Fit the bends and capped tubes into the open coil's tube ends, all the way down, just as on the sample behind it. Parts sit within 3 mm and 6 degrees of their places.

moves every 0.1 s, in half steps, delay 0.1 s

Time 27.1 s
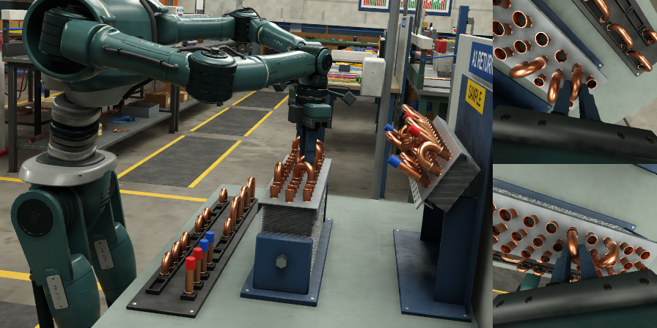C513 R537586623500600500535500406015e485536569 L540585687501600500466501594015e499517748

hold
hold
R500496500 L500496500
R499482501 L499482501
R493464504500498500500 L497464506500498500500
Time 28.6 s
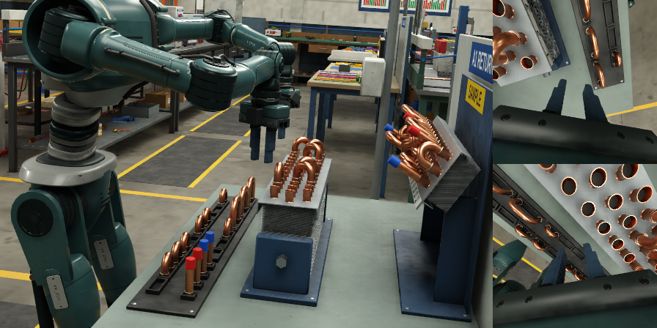C513 R511591642500600500578499438029e485540572 L523589713501600499421501562029e479519770

R453570535500460500500 L467558549501462501500
R459572532500462500500 L469560548500462500500
R460576531500462500500 L469564548500462500500
R464576527501464501500 L471562545500464500500
R470578521501468501500 L473564541501468501500
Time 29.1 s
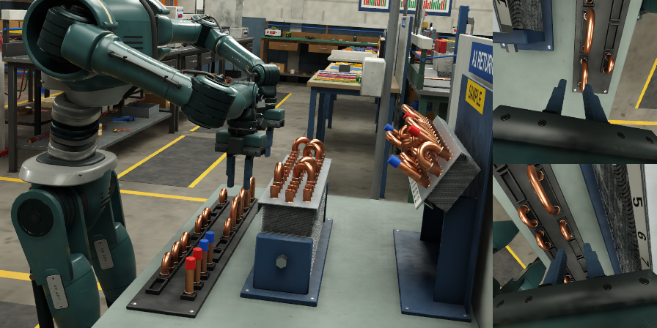C513 R499610651500600500595500469029e484549578 L514604726500600500405500531029e468523777

R477574517500476500500 L477564534500476500500
R487560510 L486552523500486500500
R496538504500496500500 L493536513
R500518500 L497518503
hold
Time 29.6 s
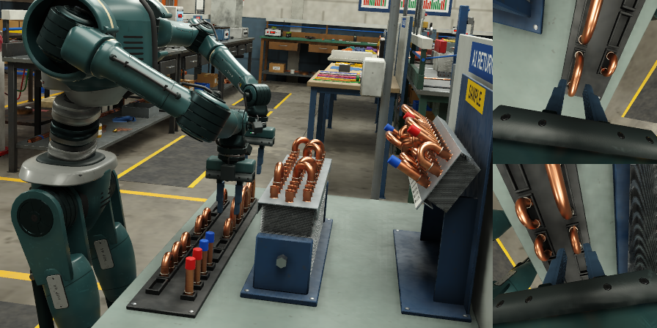C513 R495625654500600500599500483029e482556582 L510618732500600500401500516029e464526779

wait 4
L501498499
hold
hold
hold
R501510499
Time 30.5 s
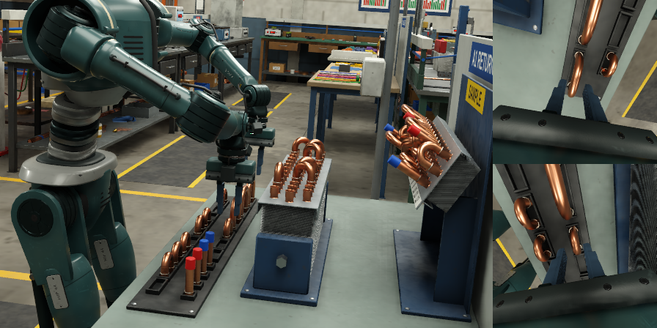C513 R495626654500600500599500483029e482556582 L510618732500600500401500517029e464526779

R504520499
R501528499
R500528500501500499494
R500522500
R500516500500500500500
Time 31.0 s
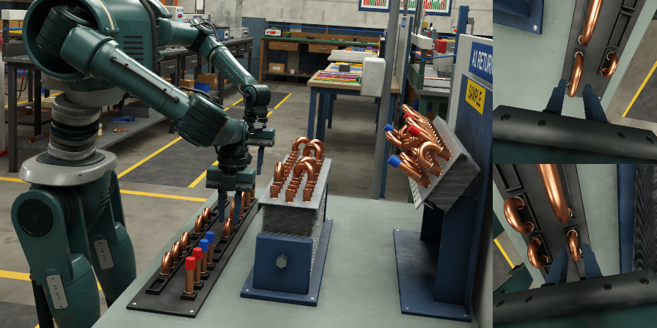C513 R496631654500600500599500483023e481558582 L510618732500600500401500517029e464526779

hold
hold
R500500500
R500500500500500500477
hold
hold
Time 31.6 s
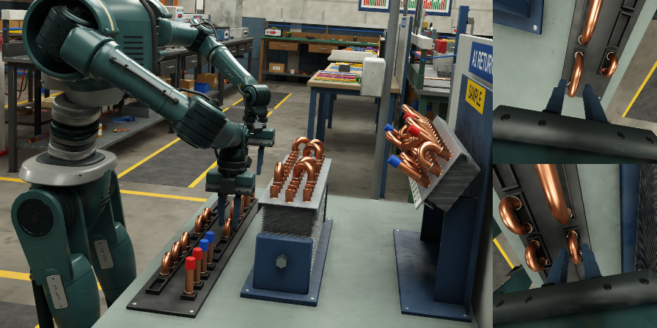C513 R496633654500600500599500483019e480559583 L510618732500600500401500517029e464526779

hold
R500490500
R500474500
R503450500500492500500
R504426499500480500500
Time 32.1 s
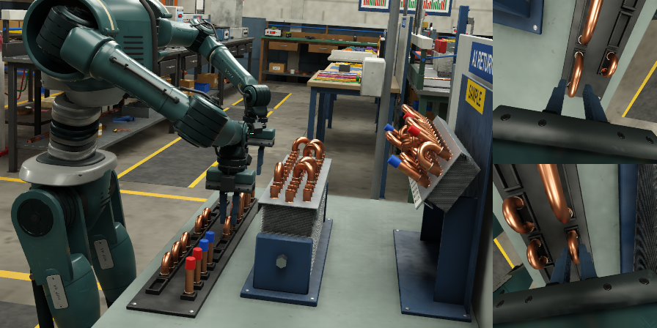C513 R496630654500600500599500483015e481558582 L510618732500600500401500517029e464526779

R507412496500470500500
R507414493500464500500
R511414492499462501500
R517416492499462501500
R523418489500462500500
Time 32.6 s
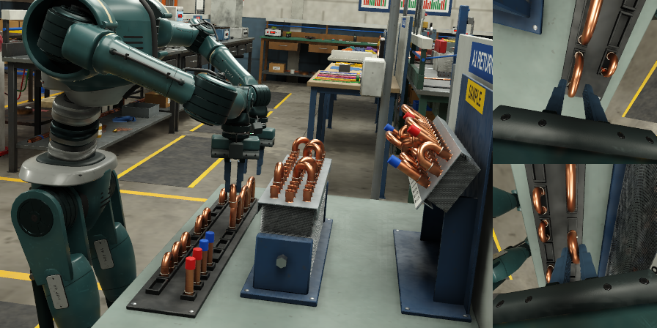C513 R498609652500600500600500510015e485546579 L510618732500600500401500517029e464526779

R527422485500462500500
R533422479500462500500
R538426476500462500500
R547434473500462500500
R554442469499462501500
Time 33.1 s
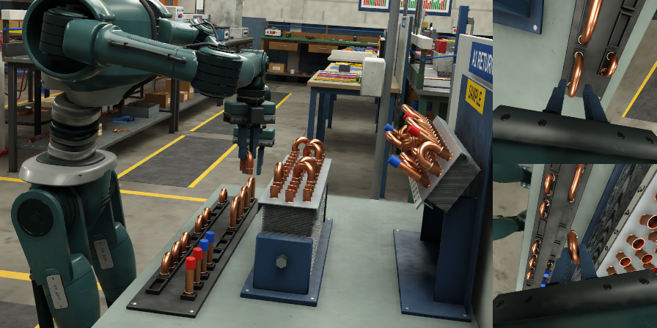C513 R505588648500600500590500543015e487533575 L510618732500600500401500517029e464526779

R561452465499462501500
R567464462500462500500
R570480460500464500500
R568498461499472499500
R555512468500482497500
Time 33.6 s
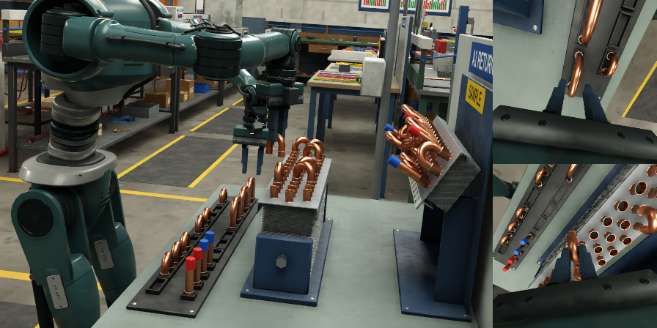C513 R522577639499600500570500571015e487526573 L510618732500600500401500517029e464526779

R534520480
R516518490500496500500
R504510499
hold
hold
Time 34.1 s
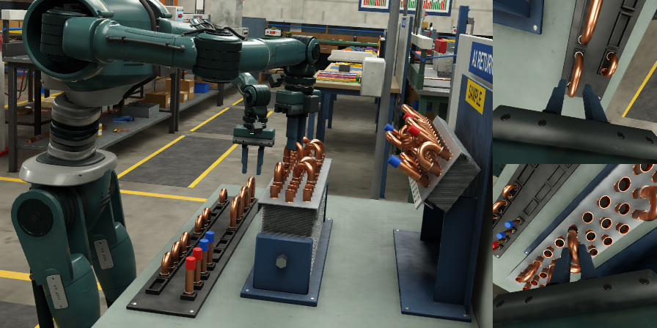C513 R530580634500600500564500577015e487527573 L510618732500600500401500517029e464526779

R500500500
R500504500 L500506500
R500508500500502500500 L500516503
R500516500 L500526503
R500522500 L499528501500502500500
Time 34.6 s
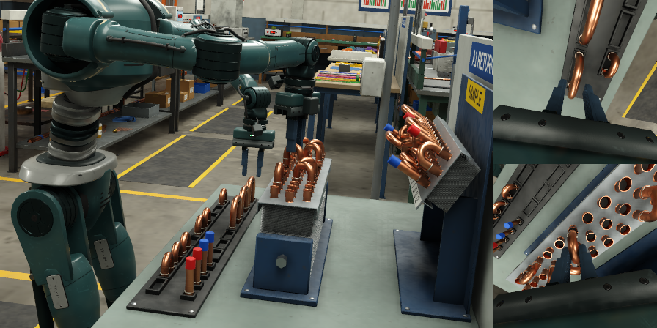C513 R530582634500600500564500577015e487528573 L510620732500600500401500517029e465527778

R500524500 L500526500500502500494
R500522500 L500520500
R500516500 L501512499
R500508500
hold
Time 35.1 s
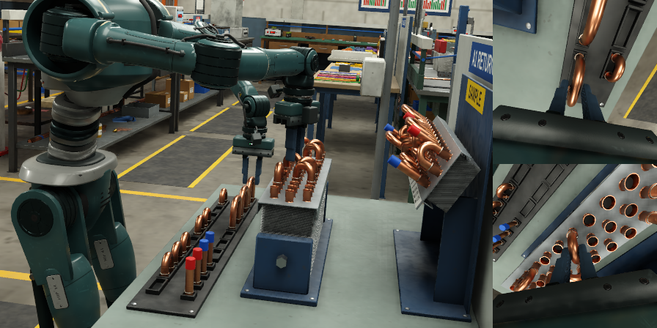C513 R530586634500600500564500577015e487530573 L510625732500600500402500518023e467528777

R500504500500500500510 L500500500500500500477
R500504500500500500508
hold
hold
R500496500 L500498500
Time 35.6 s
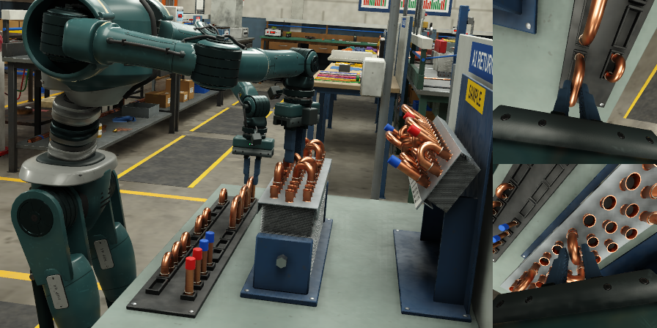C513 R530587634500600500564500577023e487530573 L510625732500600500402500518015e467528777

R499484499 L501482499
R493468499500502500500 L503460497
R472454494500510500500 L510430490
R451452490500520500506 L516406482
R435478485500528500500 L523396472e503476500
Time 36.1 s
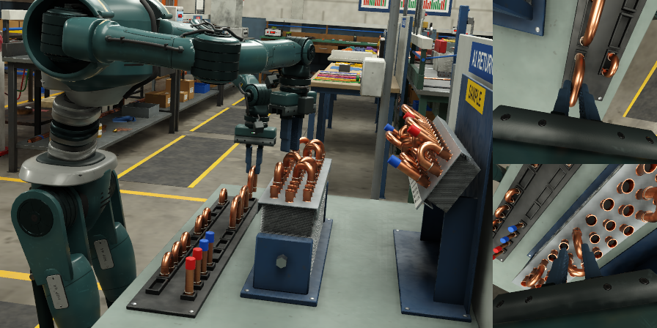C513 R526580633500600500568500573023e487528571 L512614731500600500402500518015e465527778

R425508484500534500500e482516456 L529396463e516474490
R422530484500534500500 L534402458
R428540484501534501500 L537408455
R432546485500536503500 L541410451
R434550487499536501500 L543414447
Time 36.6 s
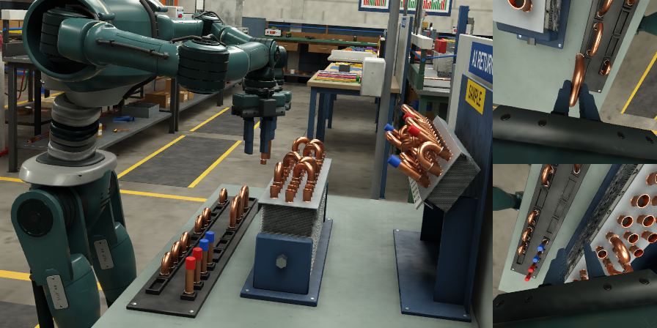C513 R507584629500600501587499550029e481531560 L520588720500600500402500517015e470521776

R436554487500534500500 L546418444
R438556488500534500500 L550420440e558460451
R441558488500534500500 L553426437
R442560487500534500500 L556430434
R445560487501534501500 L557440430
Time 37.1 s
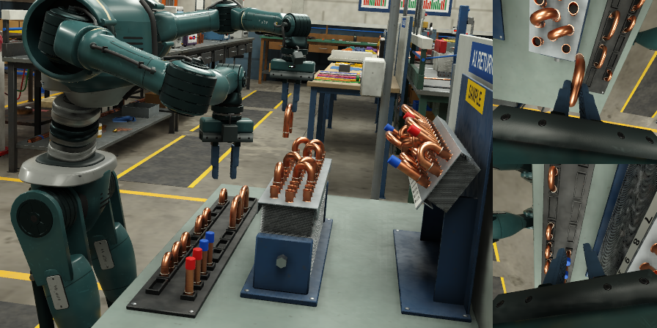C513 R490599626501600500598499520029e476540553 L533567705500600500401500517015e484512764

R445564490501536501500 L563450424
R448566490500536500500 L566478421
R451568490499534501500 L563508424
R458568491500526500500 L547546442
R468566493500518500500 L530570465
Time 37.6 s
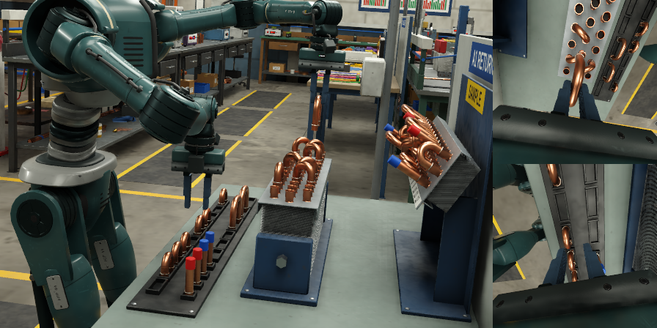C513 R476616623500600500599500489029e469551549 L549560685500600500401500517015e500507744

R479550496 L514564486
R490534499 L506544497
R497516500 L500520500
R499506499500500500500
hold
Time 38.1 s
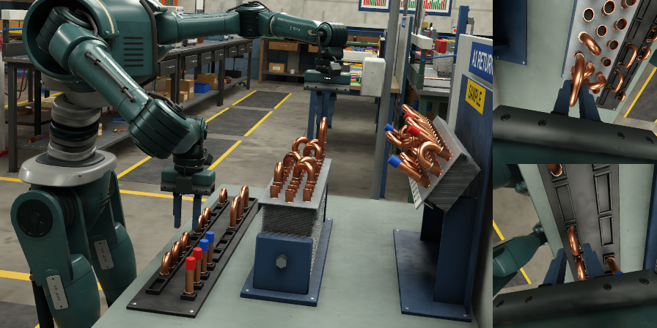C513 R472626622500600500599500483029e465558549 L552572682500600500401500517015e503512738

R500500500
hold
hold
hold
R501500501
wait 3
R497510500 L501506501
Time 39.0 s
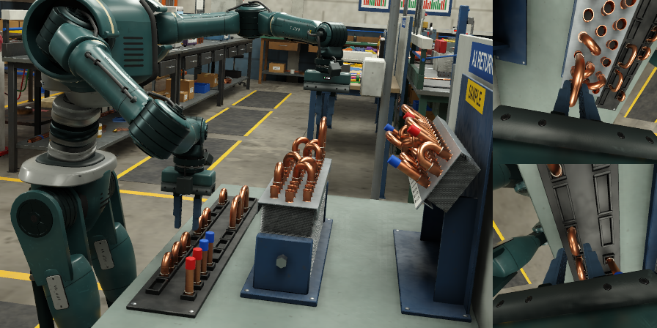C513 R473626622500600500599500483029e465558549 L552572682500600500401500517015e503512739

R496520501 L501512501
R497528500 L501520501
R500528500500500500494 L500524500
R500522500 L500526500
R500514500 L500522500
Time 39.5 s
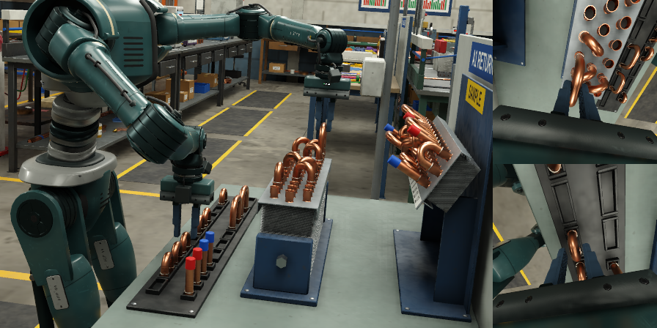C513 R472631622500600500599500483023e464560550 L552577682500600500401500517015e503514739

R500508500
L500504500
hold
R500500500500500500477 L500504500500500500510
L500504500500500500508
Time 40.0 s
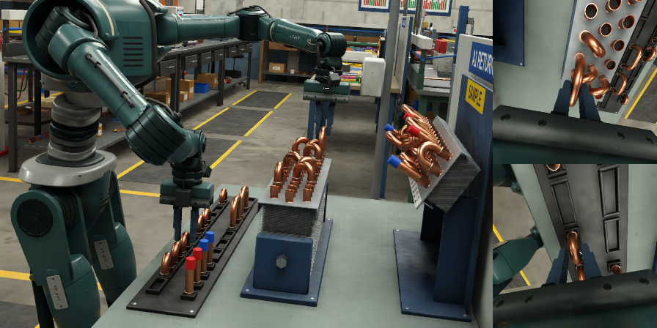C513 R472633622500600500599500483023e463561550 L552578682500600500401500517016e503515739

hold
hold
R500496500 L499496499
R503482500 L499482499e500482497
R504462499 L494464500e496478504
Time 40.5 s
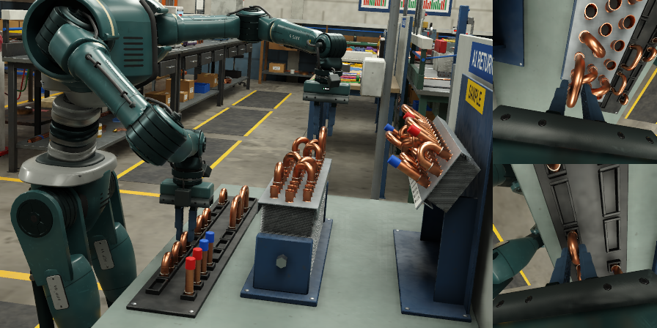C513 R472632622500600500599500483015e463561550 L552578682500600500401500517023e503515739

R514434494 L475442497e490470513
R526412489 L451434495500500500506
R535402485 L425458492
R541404482 L408498492
R547408479 L402530492
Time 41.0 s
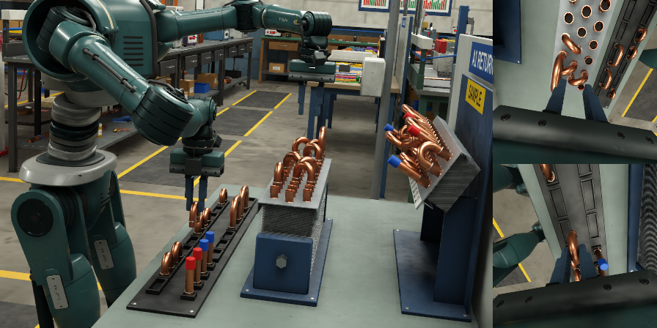C513 R478612620500600500599500483015e466552547 L540567681501600500402501517029e500508743

R551412478e510440485 L407548491
R555414476 L412560491
R558416474 L417564492
R561420474 L419568492501500501500
R565422472 L422570492
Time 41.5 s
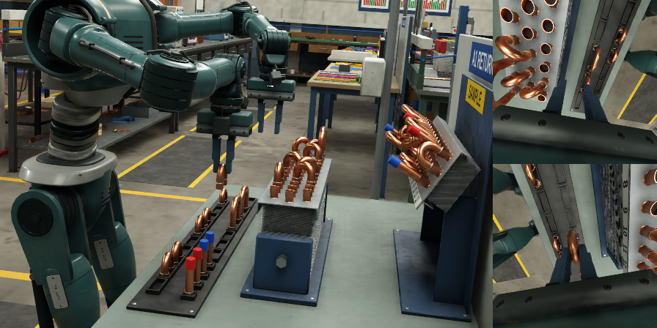C513 R492589614500600500599500483015e469537543 L516580678501600500402501517029e497512750

R568424469 L425574492e506528497
R571430469 L428576492e509530492
R577436467500500500500 L428580492e513540485
R581446465 L434580492e513544479
R585470464 L436584492
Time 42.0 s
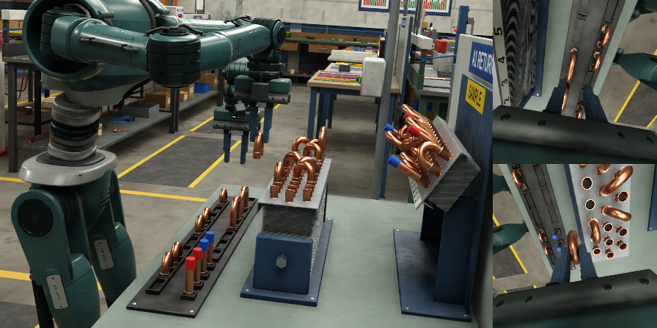C513 R512570605499600500599501483015e471527543 L496601676500600500402500517029e499521748

R584502462 L441586494
R565538472 L451584495
R540564483 L460578497
R518562493 L476558498
R506542497 L490536499
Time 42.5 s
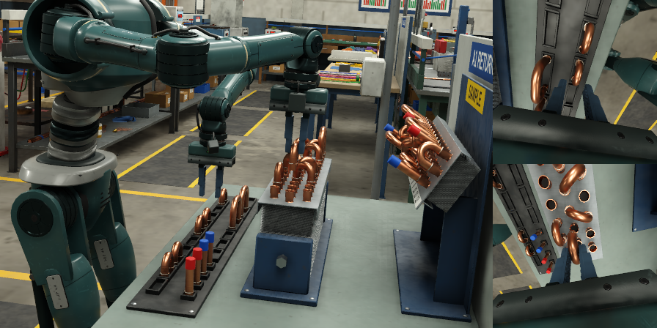C513 R528577598499600500599501483015e474527547 L483622675500600500402500518029e501536741

R500520500 L499518499
hold
R500500500
hold
L500500500
R499506501 L500510500
R497512500 L499520499
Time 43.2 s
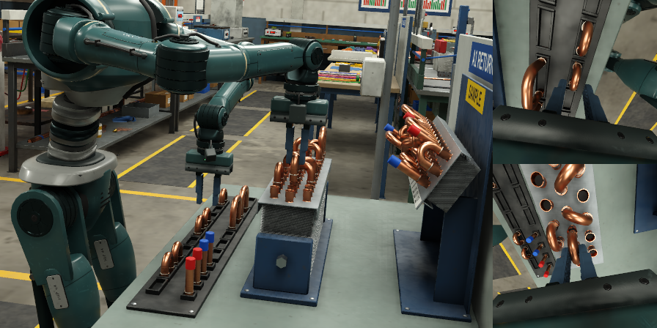C513 R528581598500600500599500483015e474530547 L483626675500600500402500518029e501540740

R497520500 L499526499
R500524500 L499528499500500500494
R500524500 L501524499e501508493
R500520500 L500516500
R500512500
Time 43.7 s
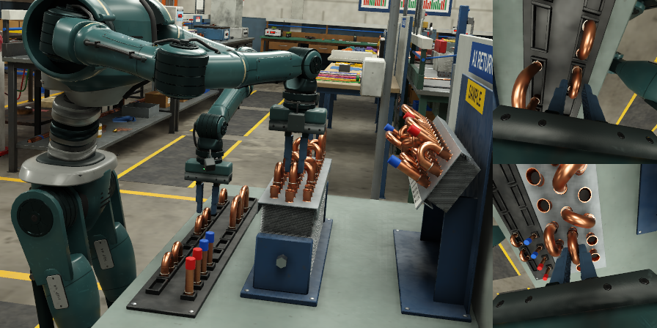C513 R528586598500600500599500483015e473532547 L482632674500600500402500518023e501543738

hold
hold
R500504500501500501510 L500500500500500500477
R500504500501500501508
hold
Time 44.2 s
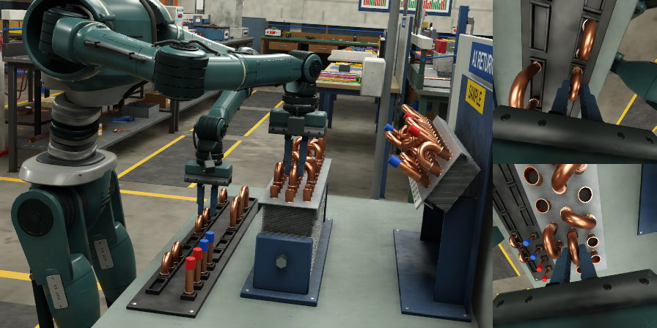C513 R528587598500600500599500483016e473533547 L482633674500600500402500518016e501543738

hold
R499490499 L501490499
R497476500 L503472500
R480460497 L506446500500506500500
R453450493 L511418497500518500500
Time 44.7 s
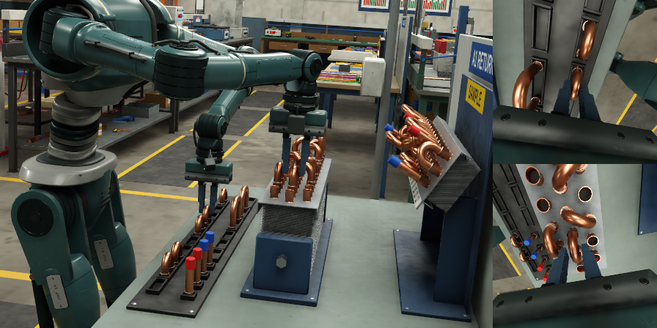C513 R528585598499600500599501483023e473532547 L483630674500600500402500518015e501542739

R431464487499502499506 L520402492500528500500e511426506
R415498485 L528400489501536501500
R411528484 L538406485501538501500
R412544485 L550410482500538500500
R417552487 L560418478500540500500
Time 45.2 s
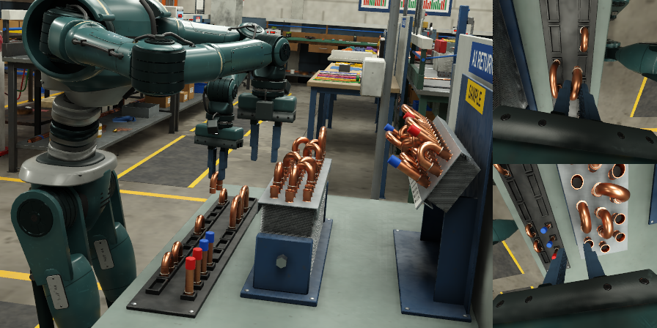C513 R510581595500600500598500482029e463531537 L489606672500600500409500542015e503524741

R419558487 L568424475500540500500
R424562485 L575432471500540500500
R425566487e449518474 L579440470500540500500
R428568487e451518478 L587450468500540500500
R431570487500498500500e452516480 L589458468500540500500
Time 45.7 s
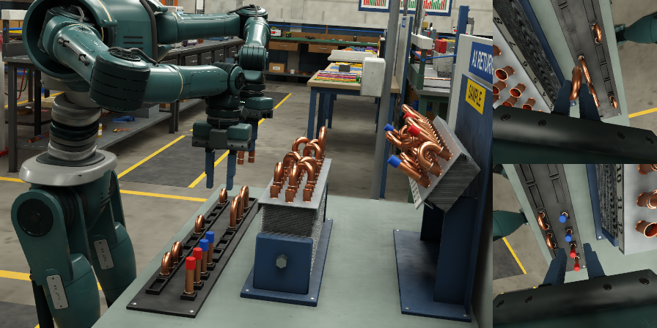C513 R488596592500600500598500482029e449537528 L507586665500600500430500571015e504513738

R432574488 L592466465500540500500
R436576490 L596472464499540499500
R443576491 L595484465499534499500e515498446
R453574490 L588494467499526499500
R466564494 L572504474500518497500
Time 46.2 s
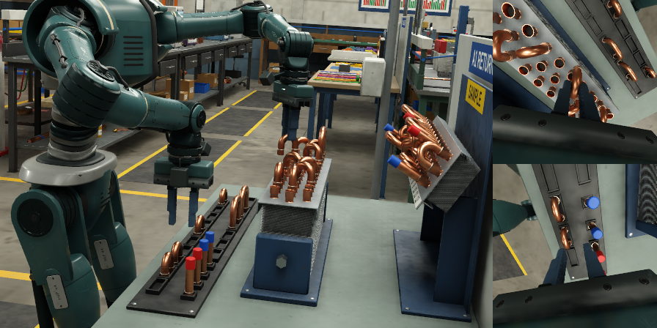C513 R471615589500600500599500483029e438542524 L532578656500600500458500591015e507511726

R482546496 L547514482
R493524499 L524516493
hold
R500502500
hold
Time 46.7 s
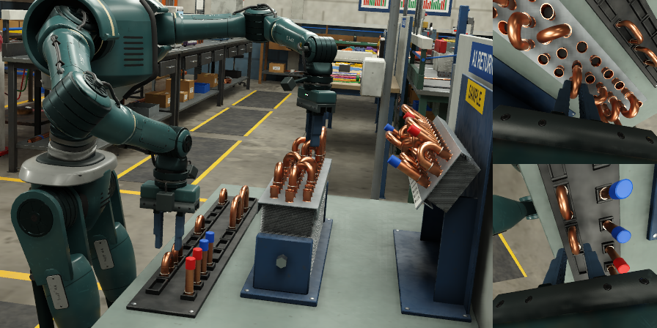C513 R466626588500600500599500483029e435546524 L543580653501600500466500594015e509514718

hold
R500510503 L499502499
R499520504 L499504499501500499500
R499528501 L499512499
R500526500500500500494 L499520499
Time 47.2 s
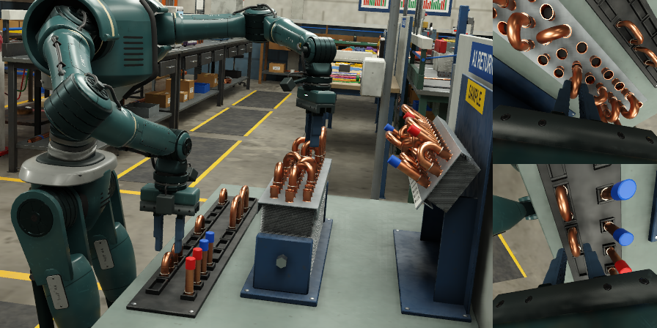C513 R466628588500600500599500483029e435547525 L543581652501600501466500594015e509514718

R500522500 L500524500
R499516501 L500520500
R500508500 L500512500
hold
hold
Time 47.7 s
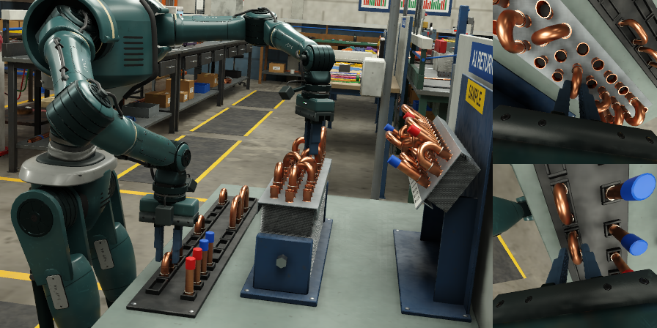C513 R466633588500600500599500483023e436549526 L543585652502600501466500594015e509516718

R500500500500500500477 L500504500500500500510
L500504500500500500508
R500500500
hold
R501496499 L499496499
